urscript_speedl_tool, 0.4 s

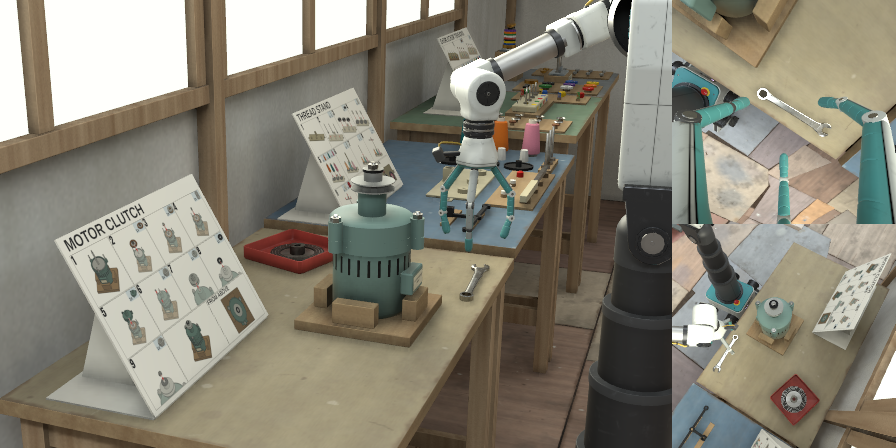R 277 581 1809, 0 100 0, 26 0 97, 117, tips 0 -65 200, 56 32 200, -57 32 199. Base. Camera 696, 0 29 96, 100 -1 0

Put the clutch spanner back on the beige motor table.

speedl(in_tool([0.001, 0.001, -0.064, 0.00, 0.00, 0.00]), a=5)
rq_move(84)
set_thumb([0.000, 0.000, 0.000])
set_index([0.000, 0.000, 0.000])
set_middle([0.000, 0.000, 0.000])
set_base([0.000, 0.000, 0.000])
